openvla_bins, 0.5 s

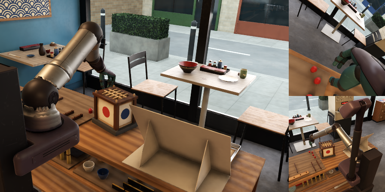R -226 -53 1642, -5 92 39, 64 -27 72, 30, tips 15 24 124, 24 69 125, 6 70 125, -10 40 66, -22 39 59. Base. Camera 1580, 5 -92 -39

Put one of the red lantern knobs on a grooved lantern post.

112 158 162 127 125 127 78 128 128 128 128 128 128 128 128 128 128 128 128 128 128 128 128 128 128
